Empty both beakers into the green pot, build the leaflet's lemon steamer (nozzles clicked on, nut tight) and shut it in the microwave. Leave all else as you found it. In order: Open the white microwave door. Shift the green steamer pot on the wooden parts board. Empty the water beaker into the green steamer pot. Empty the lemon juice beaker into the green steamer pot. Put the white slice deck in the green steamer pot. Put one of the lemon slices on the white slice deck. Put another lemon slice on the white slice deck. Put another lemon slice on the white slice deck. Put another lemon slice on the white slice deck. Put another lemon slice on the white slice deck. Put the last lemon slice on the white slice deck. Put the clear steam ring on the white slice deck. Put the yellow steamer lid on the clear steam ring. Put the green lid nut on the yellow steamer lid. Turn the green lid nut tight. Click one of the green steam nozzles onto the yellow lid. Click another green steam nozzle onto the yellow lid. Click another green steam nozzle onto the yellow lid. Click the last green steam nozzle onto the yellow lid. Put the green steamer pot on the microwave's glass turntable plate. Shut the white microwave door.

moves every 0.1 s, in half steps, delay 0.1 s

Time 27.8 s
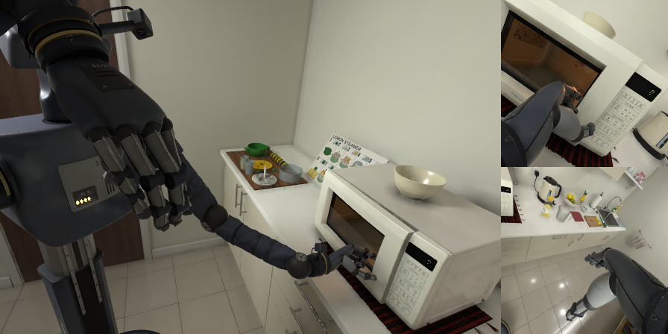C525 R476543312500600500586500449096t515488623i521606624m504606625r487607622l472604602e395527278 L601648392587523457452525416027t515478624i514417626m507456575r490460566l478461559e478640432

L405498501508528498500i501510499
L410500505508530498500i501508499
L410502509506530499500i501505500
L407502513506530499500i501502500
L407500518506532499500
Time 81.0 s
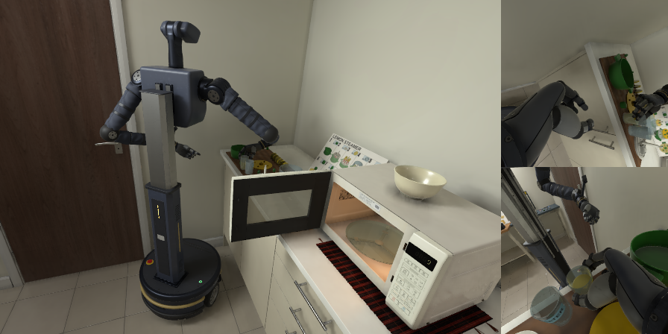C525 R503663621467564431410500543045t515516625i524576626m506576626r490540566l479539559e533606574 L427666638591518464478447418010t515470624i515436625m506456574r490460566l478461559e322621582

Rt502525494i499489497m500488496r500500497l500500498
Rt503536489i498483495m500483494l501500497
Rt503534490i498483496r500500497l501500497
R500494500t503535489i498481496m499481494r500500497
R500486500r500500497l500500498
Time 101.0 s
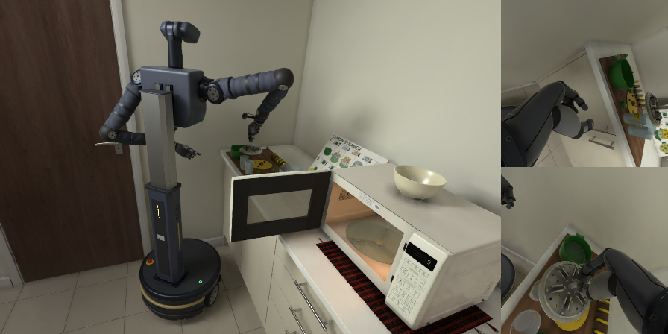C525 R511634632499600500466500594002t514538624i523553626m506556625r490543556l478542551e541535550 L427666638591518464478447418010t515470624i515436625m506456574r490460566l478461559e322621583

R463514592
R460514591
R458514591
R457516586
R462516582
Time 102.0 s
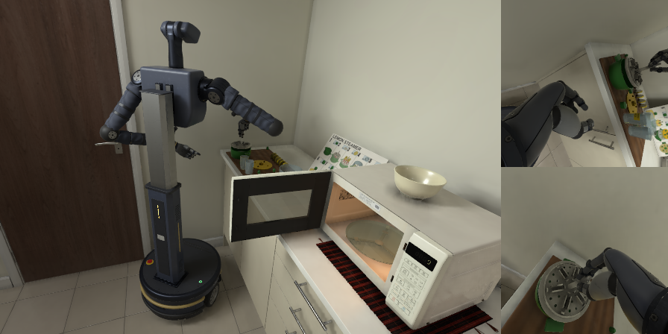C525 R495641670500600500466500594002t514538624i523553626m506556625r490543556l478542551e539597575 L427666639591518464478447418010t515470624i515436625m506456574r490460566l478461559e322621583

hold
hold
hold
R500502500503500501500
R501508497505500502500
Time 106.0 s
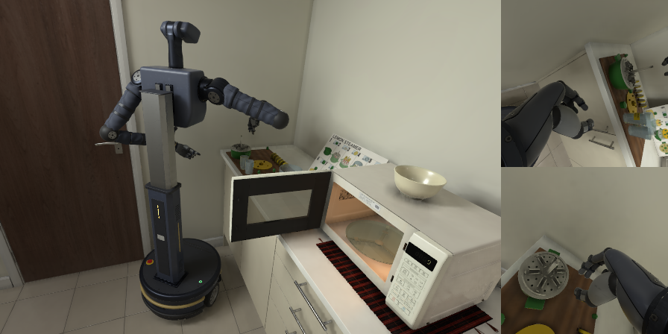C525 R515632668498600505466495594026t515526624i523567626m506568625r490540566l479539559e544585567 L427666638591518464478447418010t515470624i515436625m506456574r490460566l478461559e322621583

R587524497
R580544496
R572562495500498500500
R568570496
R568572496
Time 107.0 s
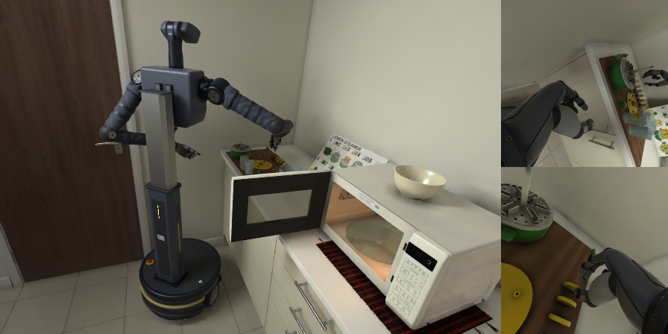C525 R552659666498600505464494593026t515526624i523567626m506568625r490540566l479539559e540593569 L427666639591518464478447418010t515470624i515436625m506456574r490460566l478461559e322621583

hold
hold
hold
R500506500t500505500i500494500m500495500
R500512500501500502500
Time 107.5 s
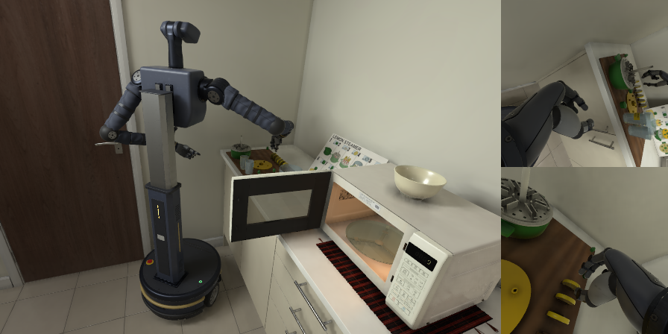C525 R553660666498600505464495593025t515527624i523566626m506567625r490540566l479539559e540594570 L427666638591518464478447418010t515470624i515436625m506456574r490460566l478461559e322621583

R500522500t500505500m500495500
R500526500503502501500t500502499i500498499m500498499
R498528501t500508498i500496499m500496499r500500498l500500499
R498524501503500501500t500502500i500499500m500499500r500500499l500499500
R498516501t500506498i500497499m500497499r500500498l500500499
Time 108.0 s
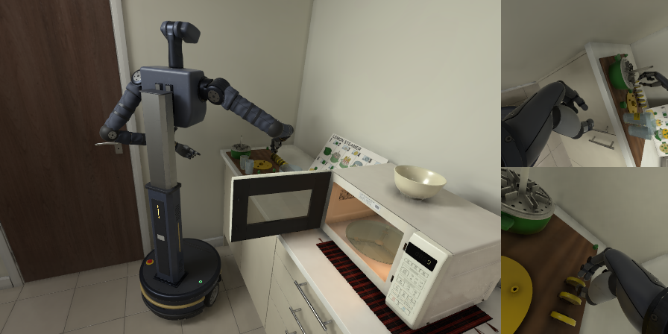C525 R553666666497600507465493593011t515534623i523559625m506561625r490540565l478539559e539597570 L427666638591518464478447418010t515470624i515436625m506456574r490460566l478461559e322621583

R500510500t501510497i499495498m500494498r500500497l501500497
R500504500t500497501i500502500m500501500r500500501l501500501
hold
Rt499493503i501504502m500504502r500500502l500500502
Rt500497501i501502501r500500501
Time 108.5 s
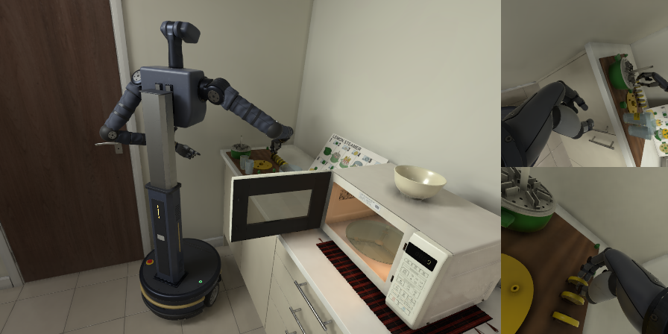C525 R553667666497600508465492593012t515534624i523560625m506561625r490540566l479539559e538598571 L427666638591518464478447418010t515470624i515436625m506456574r490460566l478461559e322621583

Rt500504500i500497500m500497500
Rt500508500i500493500m500494500
Rt500507500i500494500
Rt500506500i500494500m500495500
Rt500503499i500497499m500499499
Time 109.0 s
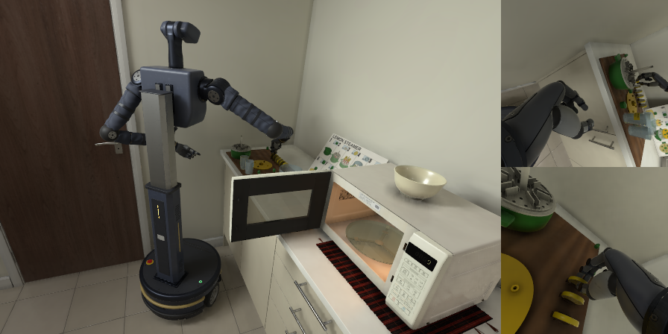C525 R553667666497600508465492593004t515537625i524556626m506557626r490540566l479539559e538598571 L427666638591518464478447418010t515470624i515436625m506456574r490460566l478461559e322621583

R500492500t501508497i499496498m500497498r500500499e506488499
R498482501t501512495i498495497m499496497r500500497l500500497
R489464501500502500500t501514495i498494497m499494497l501500497
R475452500498506501500t501512496r500500497
R457440500498512501500r500500497l501501498
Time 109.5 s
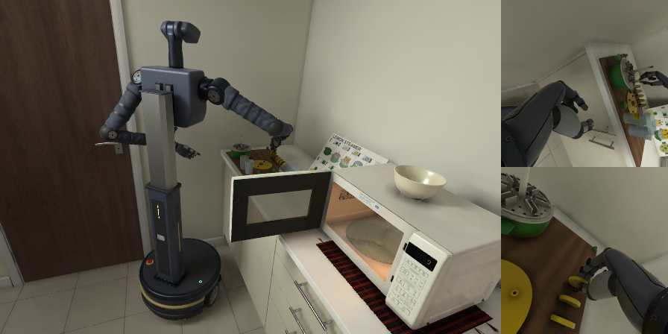C525 R551662666497600507466492594002t514539624i524556625m506556625r490540563l479539557e539595570 L427666639591518464478447418010t515470624i515436625m506456574r490460566l478461559e322621583

R440436502497516499500l500500498
R431434503499520498500t502512496r500500497l500500498
R428436505500520500500r500500497l500500498
R425450504498520501500
R425466504496522502500r500501497l500501498
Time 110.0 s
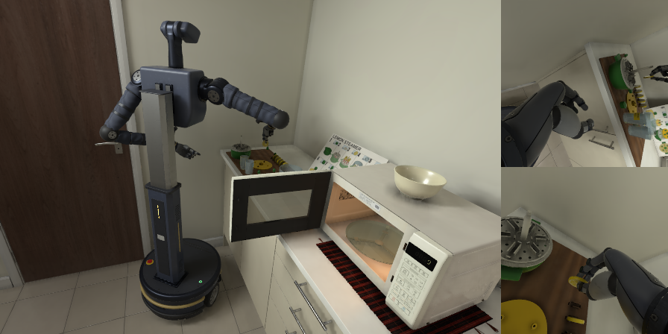C525 R534645667500600506481494598002t515539624i523556625m506556625r490540559l479540554e543583563 L427666638591518464478447418010t515470624i515436625m506456574r490460566l478461559e322621583

R420486504496522502500
R414502505498524501500
R412512506498524501500r499501499l500501499
R417512506498524501500
R437510504498518501500
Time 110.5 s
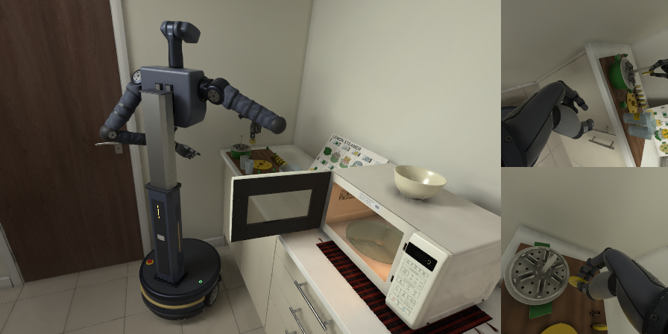C525 R512644668500600504502496600002t515539624i523556625m506556625r490541557l478541552e541591566 L427666638591518464478447418010t515470624i515436625m506456574r490460566l478461559e322621583

R461506503499512498500i499494498r500502499l500501499
R482504500
R496502500500502500500
R500500500
hold
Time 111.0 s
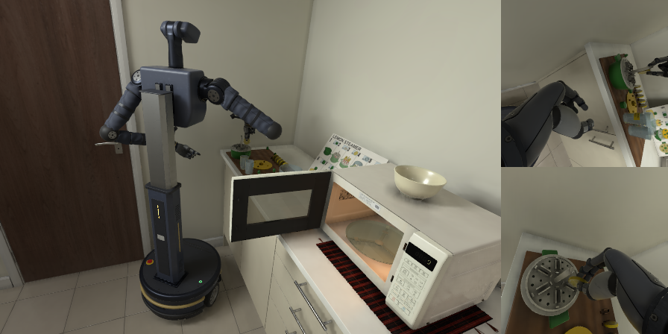C525 R505645669501600504510496599002t515539624i524556625m506556625r490543556l478542551e537600570 L427666638591518464478447418010t515470624i515436625m506456574r490460566l478461559e322621583

hold
R500506500498500501500
R500512500496502500500
R500516500
R500516500
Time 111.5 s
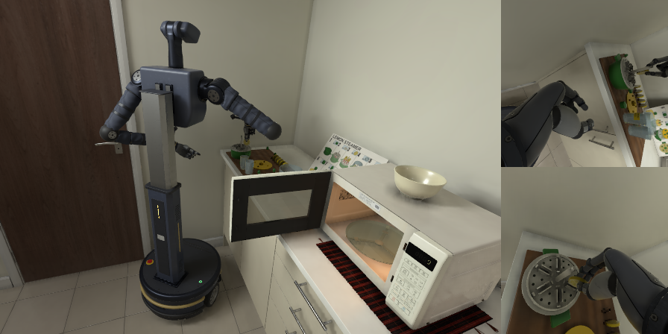C525 R505647669500600502511498599002t515539624i524556625m506556625r490543556l478542551e536600570 L427666638591518464478447418010t515470624i515436625m506456574r490460566l478461559e322621583

R499518498
R499518498
R500514500
R500510500
hold
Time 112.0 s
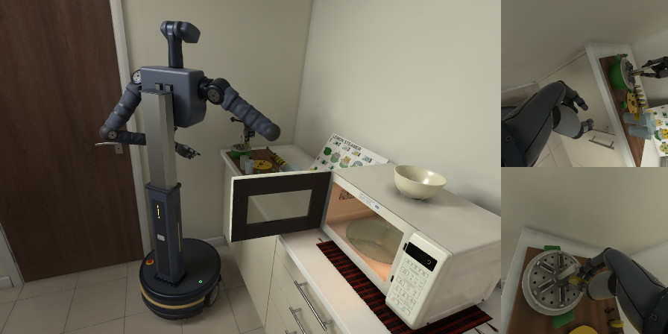C525 R505651669500600502511498599002t515539624i524556625m506556625r490543556l478542551e535602570 L427666638591518464478447418010t515470624i515436625m506456574r490460566l478461559e322621583

hold
hold
Rt501506498i499497499m500497499
R500500500t499500500i500499500m500499500
Rt500498500i500502500m500502500
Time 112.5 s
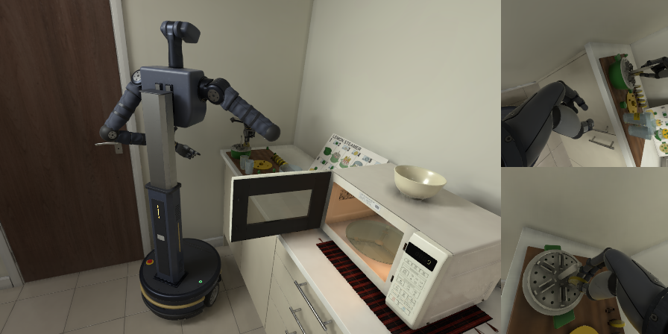C525 R505651668500600502511498599003t515538624i524556625m506557625r490543556l478542551e535602570 L427666638591518464478447418010t515470624i515436625m506456574r490460566l478461559e322621583

Rt500497500i500503500m500503500
Rt500497500i500504500m500504500
Rt500497500m500503500
Rt500497500i500502500r500499502l500499501
Rt501498500r500498506l501497503
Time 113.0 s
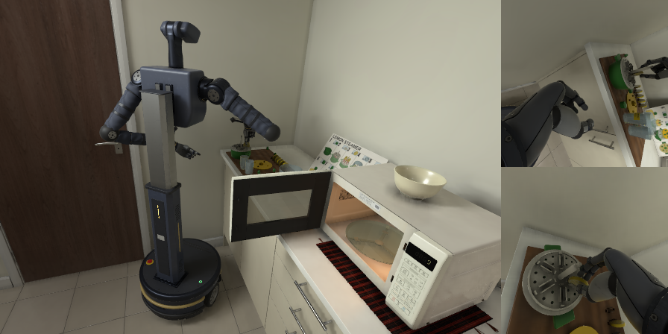C525 R505651668500600502511498599011t514534625i524560626m506561625r490543556l478542551e535602570 L427666638591518464478447418010t515470624i515436625m506456574r490460566l478461559e322621583

Rr500498504l500499504
Rr500499507l500499503
R500496500r500499505l500500502
R500488500r500499505l501499505
R504476500r500500502
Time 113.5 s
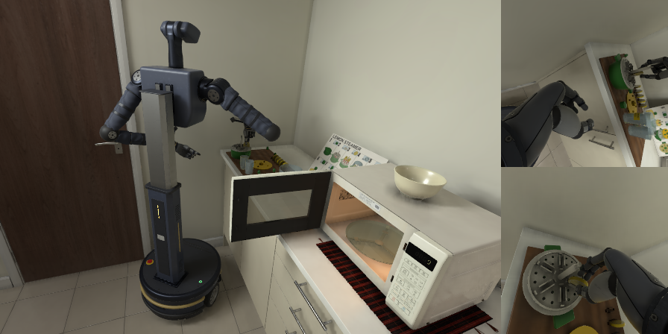C525 R505651668500600502511498599013t515533625i524561625m506561625r490540564l478540555e535602570 L427666638591518464478447418010t515470624i515436625m506456574r490460566l478461559e322621583

R511464499500498500500r500500501l501499503
R528464494502492499500l500500501
R552472488503484501500
R576486482503480501500
R591494479503476501500
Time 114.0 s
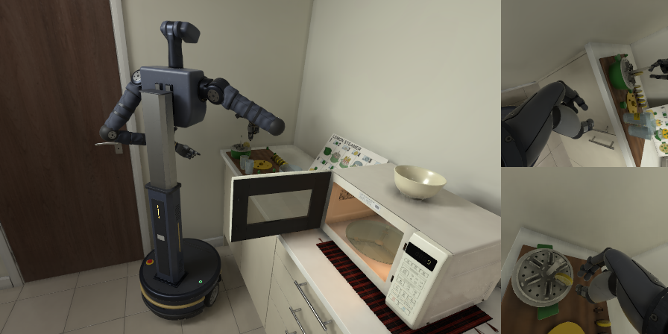C525 R515643666500600503501497600013t515533625i524561625m506561625r490540566l478539559e541589564 L427666639591518464478447418010t515470624i515436625m506456574r490460566l478461559e322621583

R595504479503474501500
R594512481503476501500
R593526482503476501500
R588542483504476500500
R584552483504478500500
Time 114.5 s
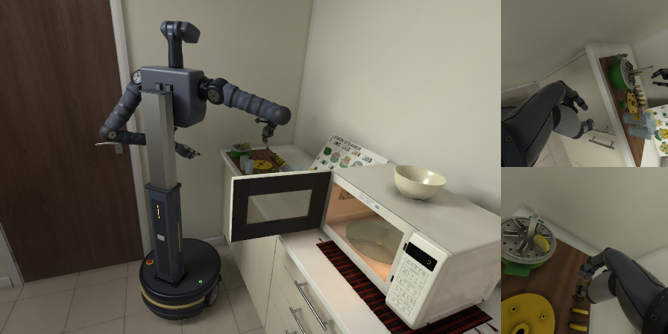C525 R538647661499600505480495598013t515533625i524561625m506561625r490540566l478539559e544578559 L427666639591518464478447418010t515470624i515436625m506456574r490460566l478461559e322621583

R579556483503478501500
R565548486503482501500
R544534490503486501500
R524518494
R508506498
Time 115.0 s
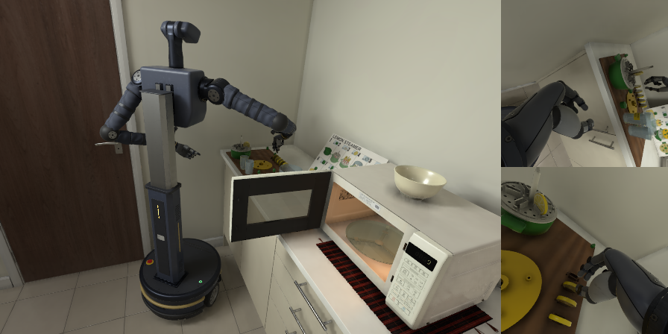C525 R555659657496600508465491593013t515533625i524561625m506561625r490540566l478539559e542586562 L427666639591519464478447418010t515470624i515436625m506456574r490460566l478461559e322621583

hold
hold
hold
R501506502500498500500
R501514502
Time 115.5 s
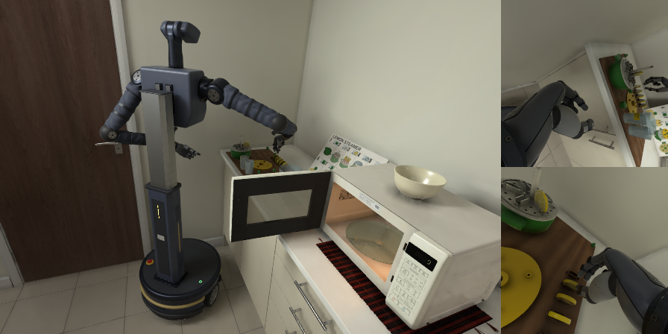C525 R556659657497600508465492593013t515533625i524561625m506561625r490540566l478539559e542587563 L427666638591518464478447418010t515470624i515436625m506456574r490460566l478461559e322621583

R498522501
R498526501502500499500
R499526503
R499524503
R500518500
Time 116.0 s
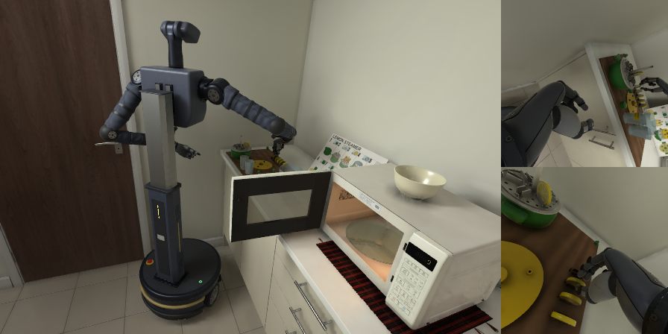C525 R556666658497600509464491593013t515533625i524561625m506561625r490540566l478539559e540592565 L427666638591518464478447418010t515470624i515436625m506456574r490460566l478461559e322621583

R500510500
R500504500
hold
hold
Rt500506500i500495500m500495500
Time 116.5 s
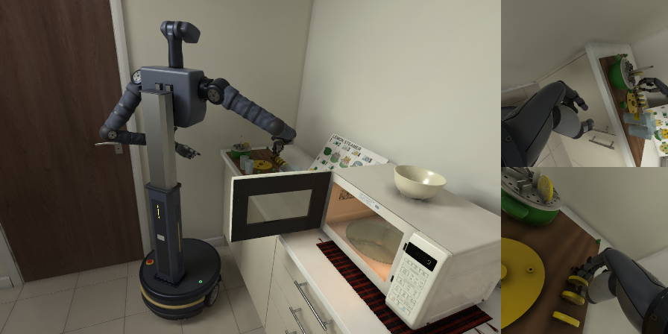C525 R556668658497600509464491593013t515533625i524561625m506561625r490540566l478539559e540593565 L427666638591518464478447418010t515470624i515436625m506456574r490460566l478461559e322621583

hold
Ri500494500m500495500
Rt500503500i500494500m500495500
Rt500504499i500498499m500499499
Rt501508497i499497498m500498498r500500498l501500499
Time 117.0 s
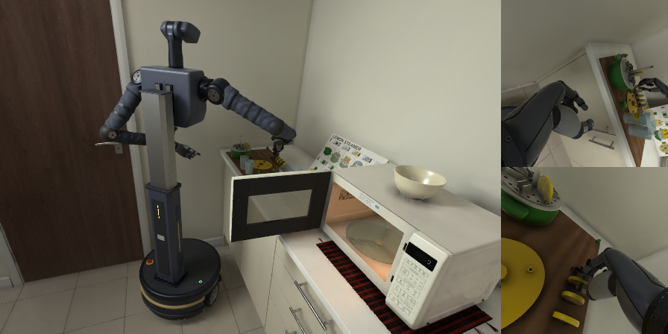C525 R556668658497600509464491593004t515537625i524555626m506556626r490540566l478539559e540593565 L427666638591518464478447418010t515470624i515436625m506456574r490460566l478461559e322621583

Rt501513495i498496497m500497497r500500497l501500497
Ri498495498m500495498
R500494500i499494498r500500497
R500486500r500500497l501500498
R492470502500496500500t501510497i499493498l501501498
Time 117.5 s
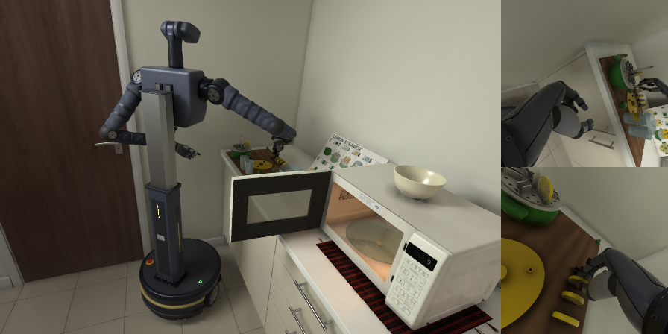C525 R556666658497600509464491593002t515539624i524556625m506556625r490540562l479539556e540593565 L427666639591518464478447418010t515470624i515436625m506456574r490460566l478461559e322621583

R479452507500492500500r500500497l500500498
R462438514500488500500m499494497l500500498
R445432520497484499500r500501497l500500498
R432430525497480499500
R426430526497478499500
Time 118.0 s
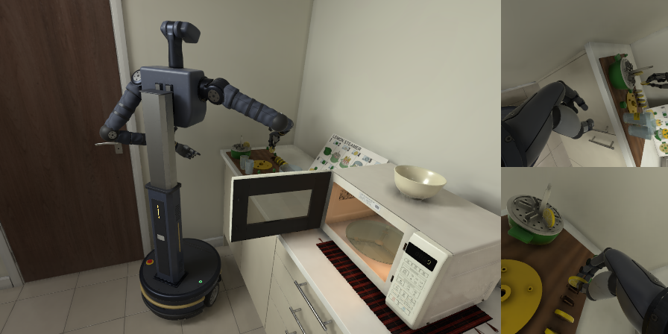C525 R547652661497600507454492589002t515539624i524556626m506556625r490540559l479540553e542587564 L427666638591518464478447418010t515470624i515436625m506456574r490460566l478461559e322621583

R423438525497478499500m500495498r499501498l500501499
R421446526497476499500
R416462529498474501500
R408480531498472501500r500501499l500501499
R404494533497472499500e490530558
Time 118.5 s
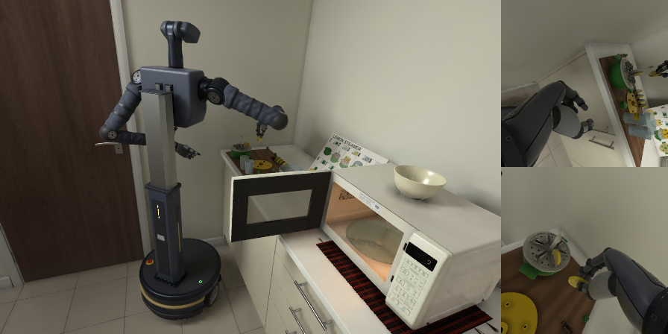C525 R522638670497600504433495574002t515539624i524556626m506556625r490542556l478541552e543589573 L427666638591518464478447418010t515470624i515436625m506456574r490460566l478461559e322621583

R402500534497472499500e487530561
R414510530499474498500
R431524523499480498500
R456532515499486498500
R479532507
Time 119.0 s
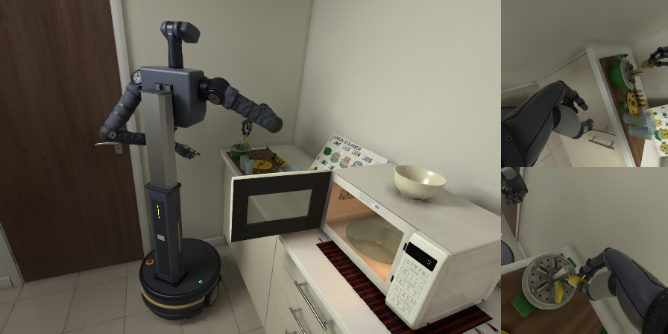C525 R502642677498600502420497560002t515539624i524556626m506556625r490542556l478542551e539595585 L427666639591518464478447418010t515470624i515436625m506456574r490460566l478461559e322621583

R494524501
hold
hold
R500500500
hold
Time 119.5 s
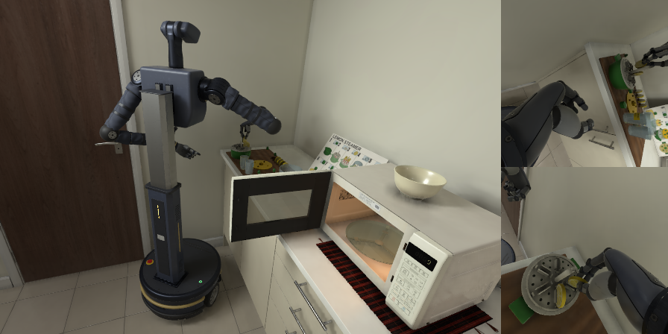C525 R501646677498600502419497558002t515539624i524556626m506556625r490542556l478542551e538598587 L427666638591518464478447418010t515470624i515436625m506456574r490460566l478461559e322621583

R500502500
R500506500500502500500
R500512500
R500514500
R501516502
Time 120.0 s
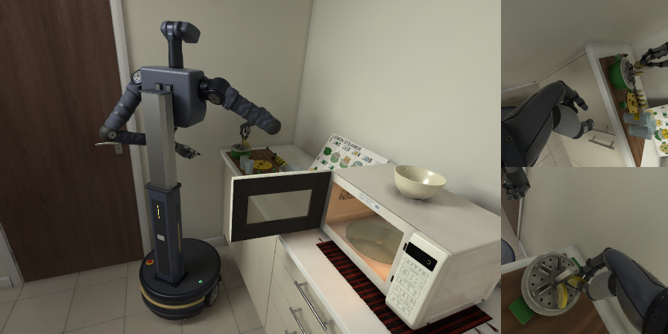C525 R501648677498600502419497559002t515539624i524556626m506556625r490542556l478542551e537599587 L427666638591518464478447418010t515470624i515436625m506456574r490460566l478461559e322621583

R500518500
R500516500
R500512500
R500508500
hold
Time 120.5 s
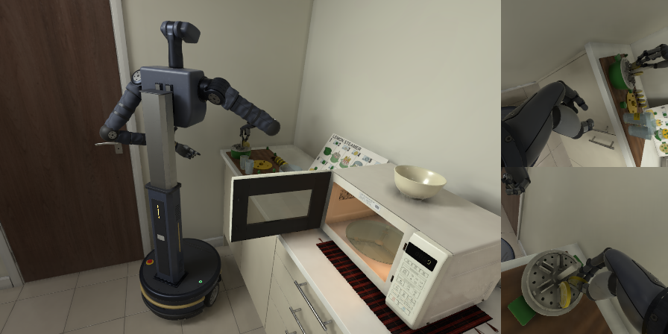C525 R501652677498600502419497559002t515539624i524556626m506556625r490542556l478542551e536600587 L427666638591518464478447418010t515470624i515436625m506456574r490460566l478461559e322621583

hold
Rt501508497i499496498m500496498r500501500
Rt500503499i500498499m500499499
Rt500499500i500501500m500501500r500499500
Rt500498500i500502500m500502500r500499500
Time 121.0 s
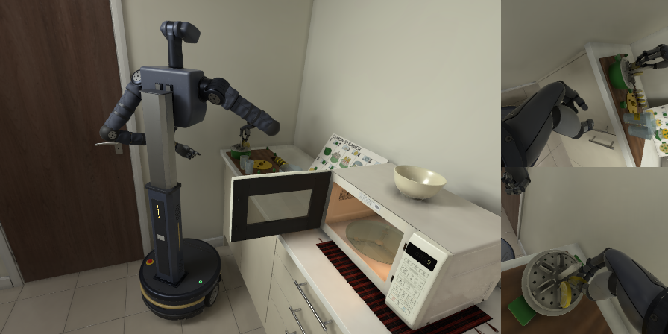C525 R501652677498600502419497559003t515538624i524556625m506557625r490543556l478542551e536600587 L427666638591518464478447418010t515470624i515436625m506456574r490460566l478461559e322621583

Rt500497500i500504500m500503500
Rt500496500i500504500m500504500
Rm500503500
Rr500498503l500499501
Rr500499506l501498505
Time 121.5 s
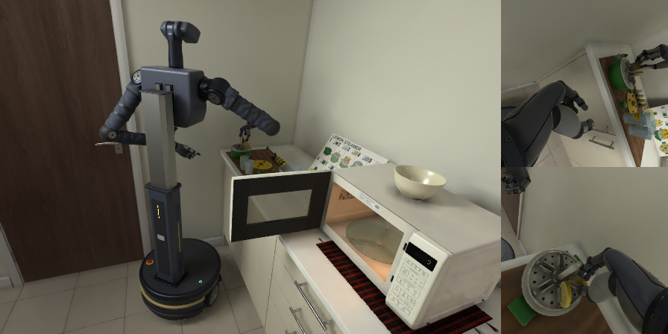C525 R501652677498600502419497559013t515533624i524561625m506561625r490542556l478542551e536600587 L427666639591518464478447418010t515470624i515436625m506456574r490460566l478461559e322621583

R500492500r500499505l500499504
R500484500r500500503l500499503
R505470497501502502500r500500502l501498503
R514462492501504502500r500500502
R538466482500510500500r500500502
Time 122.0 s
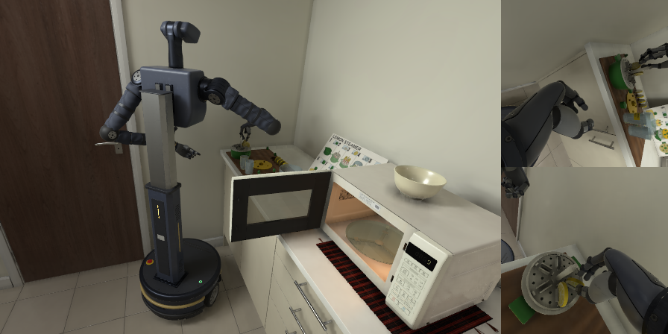C525 R502647677497600502420497560013t515533624i524561626m506561625r490540562l479538557e537599586 L427666639591518464478447418010t515470624i515436625m506456574r490460566l478461559e322621583

R562476472501518502500r500500502l500500501
R580488462501522502500r500500502
R590496457501524502500r500500502l500501501
R594502455501526502500
R593506457501526502500l500501501
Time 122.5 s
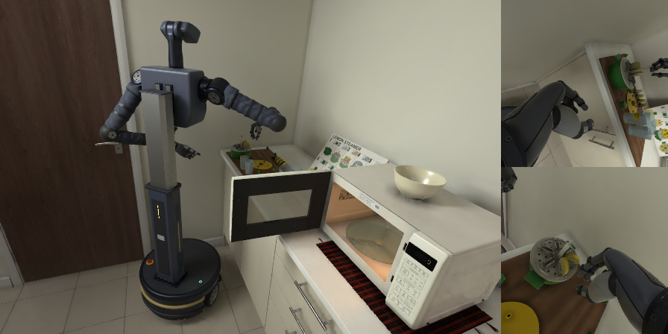C525 R521643668497600504432495574013t515533624i524561626m506561625r490540565l479538558e542590573 L427666638591518464478447418010t515470624i515436625m506456574r490460566l478461559e322621583

R589518459503524501500
R586530461503522501500
R584542462503522501500e502476470
R580548464501522502500
R576550464500522500500
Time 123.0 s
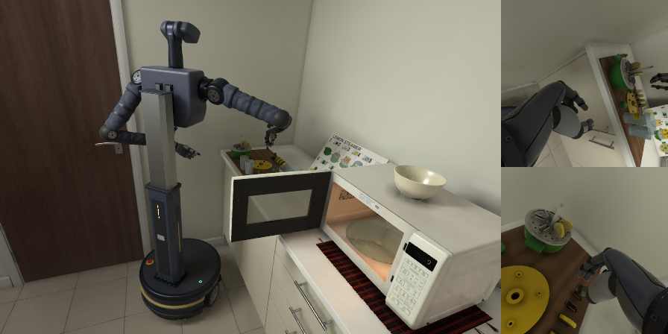C525 R545650657496600507450492587013t515533624i524561626m506561625r490540566l479539559e543582561 L427666638591518464478447418010t515470624i515436625m506456574r490460566l478461559e322621583

R571546467502520499500
R554534474502514499500
R534522482500508500500
R516510492500504500500
R504504498
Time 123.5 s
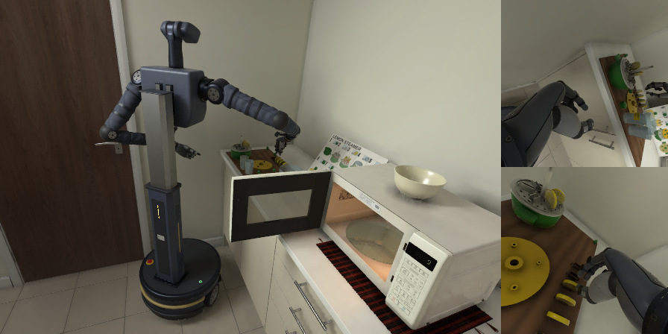C525 R560660649497600508463491592013t515533624i524561626m506561625r490540566l479539559e542584559 L427666638591518464478447418010t515470624i515436625m506456574r490460566l478461559e322621583

hold
R498500501
hold
R498506501
R498512501
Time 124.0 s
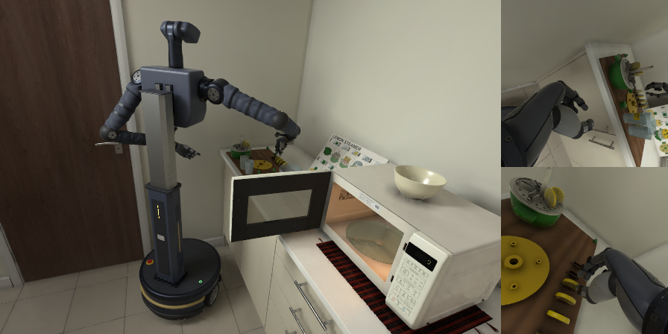C525 R559660650497600508463491592013t515533624i524561626m506561625r490540566l479539559e542584559 L427666638591518464478447418010t515470624i515436625m506456574r490460566l478461559e322621583

R498520501503500501500
R498524501
R498526501
R497522504
R499516503
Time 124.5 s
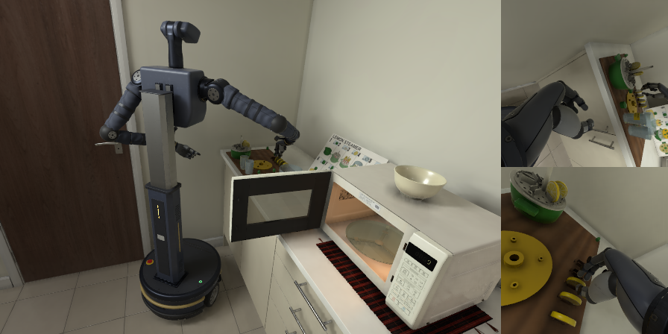C525 R559666650496600509463490592013t515533624i524561626m506561625r490540566l479539559e541589560 L427666638591518464478447418010t515470624i515436625m506456574r490460566l478461559e322621583

R498510501
hold
hold
hold
Rt500505500i500494500m500495500
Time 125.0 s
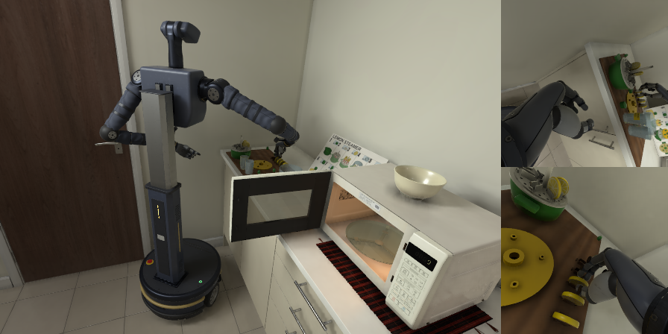C525 R559668650496600509463490592013t515533624i524561626m506561625r490540566l479539559e540590561 L427666638591518464478447418010t515470624i515436625m506456574r490460566l478461559e322621583

hold
Rt500505500i500494500m500495500
R500500500t500505500i500494500m500495500
Rt500500499i499499500m500495500
Rt500504498i499497498m500499499
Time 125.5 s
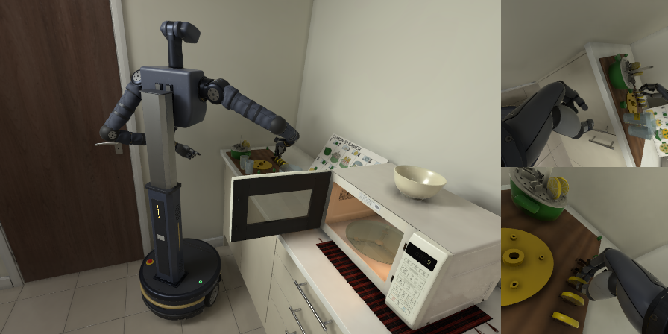C525 R559667650497599509463490592004t515536625i525555627m506556626r490540566l479539559e540590560 L427666638591518464478447418010t515470624i515436625m506456574r490460566l478461559e322621583

Rt501510497i498496498m500498498r500500498l500500499
Rt502514495i499494497m500497497r500500497l501500497
R500494500t501513496
R500486500i499493497m500495497r500500497l501501497
R492470502501502497500t501511497i498493498r500500497l501500498
